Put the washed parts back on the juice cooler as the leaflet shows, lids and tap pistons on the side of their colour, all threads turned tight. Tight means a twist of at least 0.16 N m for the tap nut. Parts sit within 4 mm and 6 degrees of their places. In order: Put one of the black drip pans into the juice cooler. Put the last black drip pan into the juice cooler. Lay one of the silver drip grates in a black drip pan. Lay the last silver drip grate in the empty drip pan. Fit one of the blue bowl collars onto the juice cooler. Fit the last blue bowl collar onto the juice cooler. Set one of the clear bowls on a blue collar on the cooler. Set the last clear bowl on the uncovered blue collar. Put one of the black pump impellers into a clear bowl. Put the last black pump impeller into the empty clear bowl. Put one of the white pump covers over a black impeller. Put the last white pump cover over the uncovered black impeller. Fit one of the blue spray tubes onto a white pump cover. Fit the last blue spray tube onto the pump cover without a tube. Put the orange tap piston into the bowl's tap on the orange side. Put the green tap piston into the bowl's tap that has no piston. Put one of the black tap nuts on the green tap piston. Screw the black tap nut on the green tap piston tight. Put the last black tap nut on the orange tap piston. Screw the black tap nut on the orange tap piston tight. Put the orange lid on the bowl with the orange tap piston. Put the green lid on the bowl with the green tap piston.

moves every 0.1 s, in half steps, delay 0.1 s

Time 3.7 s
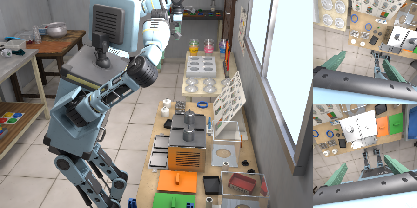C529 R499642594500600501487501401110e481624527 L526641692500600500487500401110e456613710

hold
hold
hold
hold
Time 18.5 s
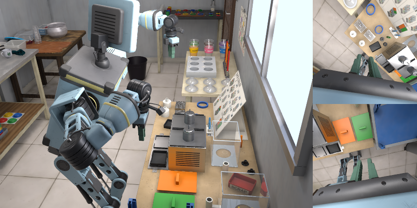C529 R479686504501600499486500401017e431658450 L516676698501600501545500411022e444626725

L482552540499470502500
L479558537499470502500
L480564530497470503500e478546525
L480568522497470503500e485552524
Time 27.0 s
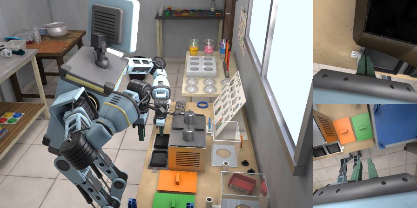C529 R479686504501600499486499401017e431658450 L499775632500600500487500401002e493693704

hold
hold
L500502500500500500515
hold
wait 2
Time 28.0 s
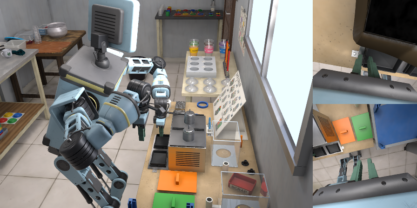C529 R479686504501600499486499401017e431658450 L499772632500600499487499401017e493691704

L508442556502498501527
L515462581
L519484596
L527498602
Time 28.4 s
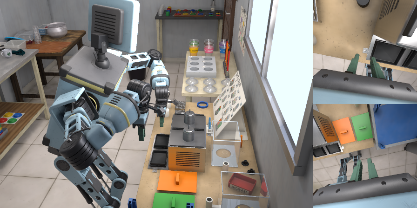C529 R479686504501600499486500401017e431658450 L500760643500600500488500401041e486683715

L536506601500498500500
L543510596e443482540
L549510592501498498500e457484527
L555510588e470490518
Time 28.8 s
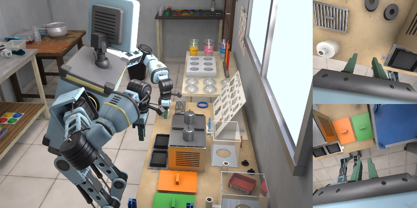C529 R479686504501600499486500401017e431658450 L508760665500600500489499401044e471679727

L561510584e486498507
L567510580500498500500e497498501
L567510571
L557506554
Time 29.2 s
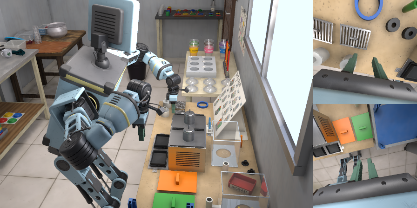C529 R479686504501600499486499401017e431658450 L521762684500600499490499401044e467677730

L539504535503500499500
L518502514
hold
L500500500
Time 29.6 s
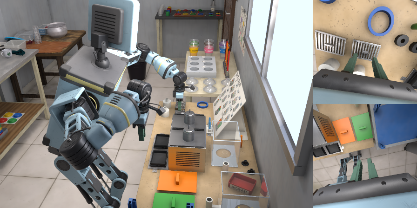C529 R479686504501600499486499401017e431658450 L530764692500600500490500400044e469678728

hold
L500510500500498500500
L501532498
L501546498498498499500
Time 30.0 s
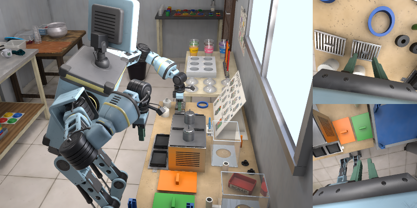C529 R479686504501600499486499401017e431658450 L530765692501600500491500400044e469678728

L500542500
L499530502500500500500
L500516500
L501508498
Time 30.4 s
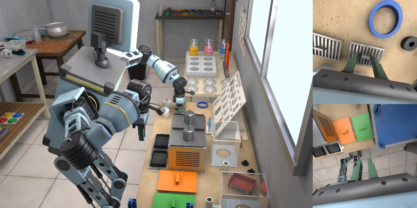C529 R479686504501600499486499401017e431658450 L530773692500600500491500400044e471681727

hold
hold
L499500502500500500460
L499500502500500500460
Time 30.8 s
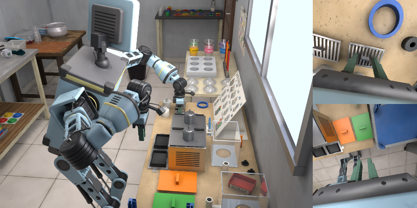C529 R479686504501600499486499401017e431658450 L530774692501600500491500400044e472682726

L500500500500500500461
hold
L500496500
L500476500
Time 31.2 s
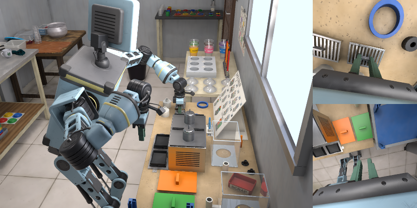C529 R479686504501600499486499401017e431658450 L530774692500600500491500400023e472682726

L499448497
L492430492
L482426486e481472513
L462438463
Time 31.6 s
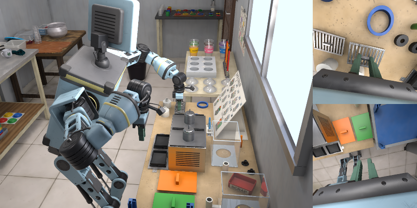C529 R479686504501600499486499401017e431658450 L529762691501600500491500400023e469679728

L443456442
L433478429
L432492422499502502500
L433502418
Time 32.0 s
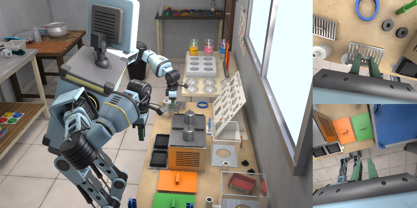C529 R479686504501600499486499401017e431658450 L516754678501600500491500400023e465675731

L437504415
L443506411e544510474
L448510409500502500500e557512464
L454510405e569514452
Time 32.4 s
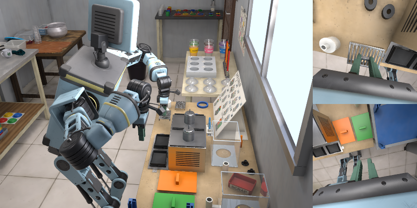C529 R479686504501600499486499401017e431658450 L503755659500600500490500400023e471678727

L458510403
L463508401
L468508399497502501500
L475510399
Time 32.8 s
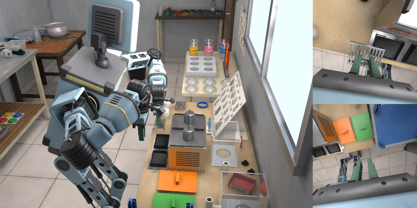C529 R479686504501600499486499401017e431658450 L494757637500600500489500401023e488682714

L482510398e565526398
L487510396e557522390
L491508396500502500500e546522391
L499508394e534522393
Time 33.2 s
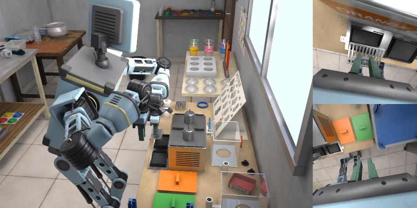C529 R479686504501600499486499401017e432658450 L490760614500600500489500401023e502689692

L502510396e527522394
L507508396e519518397
L512508398498502499500e511514402
L515506412e503508418
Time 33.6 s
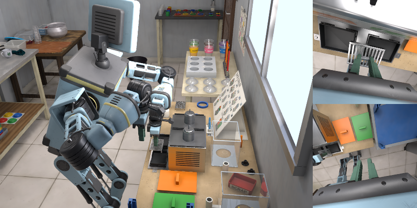C529 R479686504501600499486499401017e432659450 L492762591500600500488500401023e508693667

L511506435
L507504464
hold
hold
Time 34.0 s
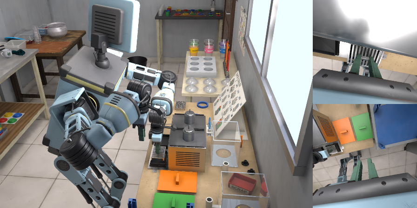C529 R479686504501600499486499401017e432658450 L494763579500600500487500401023e509695654

hold
L502514501
L502526501502500501500
L500526500
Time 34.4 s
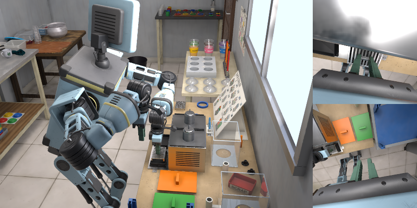C529 R479686504501600499486499401017e431658450 L494765579500600500487500401023e509696654

L500520500
L500520500
L500520500
L500516500
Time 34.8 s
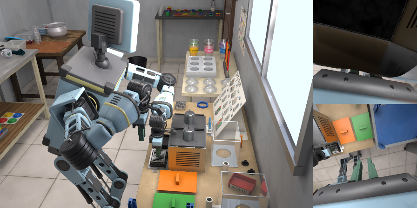C529 R479686504501600499486499401017e431658450 L494770579500600500487500401023e508699653

L500510500
hold
hold
L499500502500500500515
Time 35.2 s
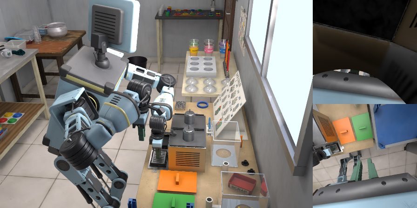C529 R479686504501600499486499401017e431658450 L494772579500600500487500401023e507700653

hold
hold
hold
L501496498
L500474500
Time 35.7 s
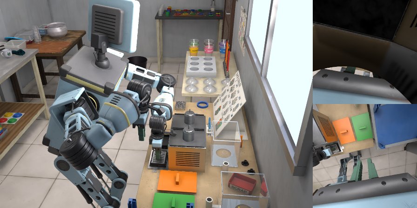C529 R479686504501600499486499401017e431658450 L494772579500600500487500401038e507700653

L500450504500500500506e510470507
L503438523e513460525
L504440545e511460549
L506456575
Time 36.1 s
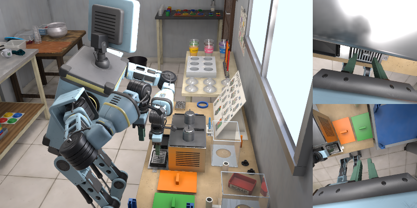C529 R479686504501600499486500401017e431658450 L494762581500600500487500401044e509694656

L509474594500502500500
L512490602
L514496602
L514498602e470478603
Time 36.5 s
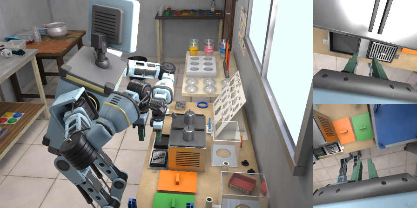C529 R479686504501600499486500401017e431658450 L496756601500600499486499401044e508689676

L516500601e462476601
L518500602e452478599
L520498603e445480596
L521500601502502501500e441480590
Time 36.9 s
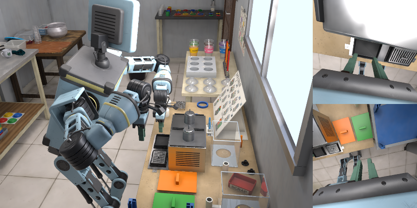C529 R479686504501600499486500401017e431658450 L499755623500600499486499401044e499685699

L521502601e436480581
L524502600
L526504599
L528506600
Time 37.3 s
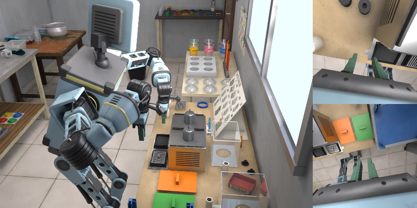C529 R479686504501600499486500401017e431658450 L504755645500600500485500401044e484680717

L528508600
L530510601
L531510597
L533508598501502498500
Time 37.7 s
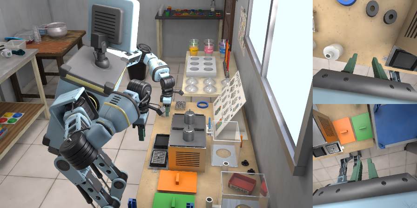C529 R479686504501600499486500401017e431658450 L510757668500600500485500401044e469678728

L535508599
L536510597
L539510596
L539510594
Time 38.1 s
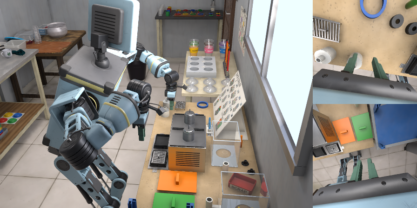C529 R479686504501600499486500401017e431658450 L518759689501600500485500401044e460677733

L539512594e502492501
L541512595500502500500e508496497
L543510591e516504494
L534512576
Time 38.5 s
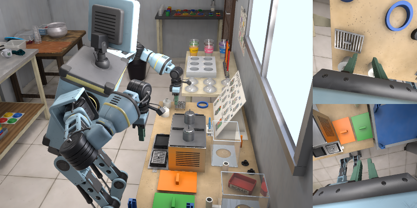C529 R479686504501600499486499401017e431658450 L526762711500600499484500401044e460676733

L528508556
L516502529
L505500509
hold
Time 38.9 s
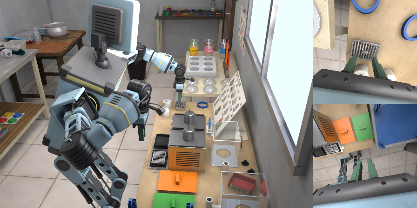C529 R479686504501600499486499401017e432658450 L532763723500600499484499401044e463677732

hold
L501524498
L501546498
L501546498503500499500
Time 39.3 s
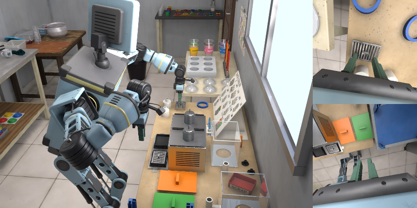C529 R479686504501600499486499401017e432658450 L532768723500600500484500401044e464679731

L500534500
L498522499500500500500
L498514499
hold
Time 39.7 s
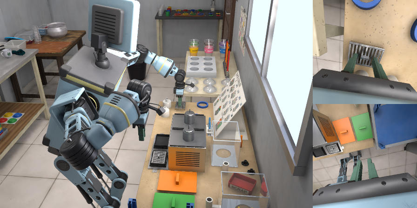C529 R479686504501600499486499401017e432658450 L532774723500600501484501401044e466680730

hold
L500498500500500500460
L500500500500500500460
L502500501500500500460
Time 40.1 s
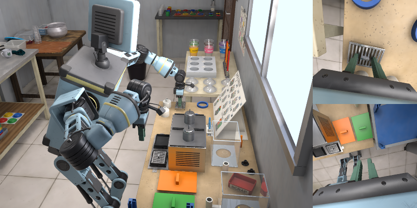C529 R479686504501600499486499401017e432658450 L532774723500600501484501401033e466681730

hold
L500496500
L498474499
L499446497
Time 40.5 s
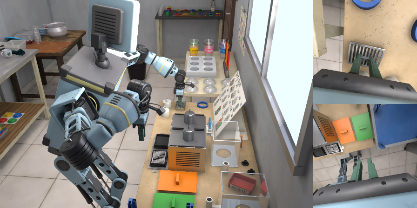C529 R479686504501600499486499401017e432658450 L532773723500600501484501401023e466681730

L492428488
L482424472
L468438449
L456460426
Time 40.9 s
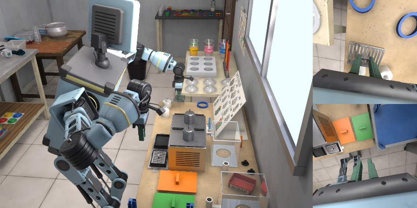C529 R479686504501600499486499401017e432658450 L530758719501600501484501401023e460676733

L451480413
L451494408500498500500
L454500407
L456500406e512496497
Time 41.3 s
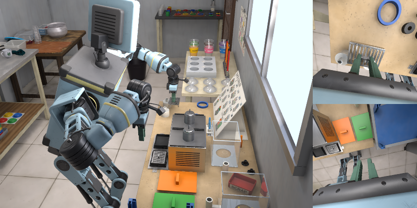C529 R479686504501600499486499401017e432658450 L519754699501600501485501401023e455675735

L458502403
L462500402497500501500
L462502402
L467500402
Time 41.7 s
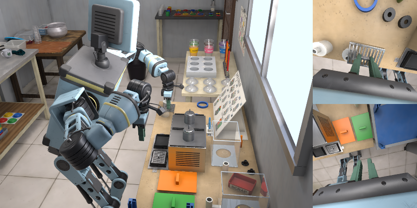C529 R479686504501600499486499401017e431658450 L510754678501600500485501401023e460675733

L470504399500498500500
L473504398e574512456
L475504399e578512447
L479504399e578516438
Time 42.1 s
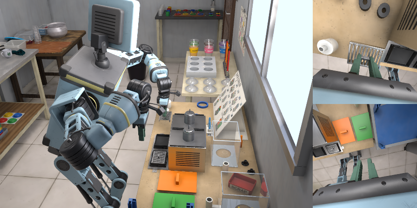C529 R479686504501600499486499401017e432658450 L504755656501600501486501401023e474679725

L482506398e577520429
L484506399e574522421
L485512400499498502500e568526414
L490520404e559528412
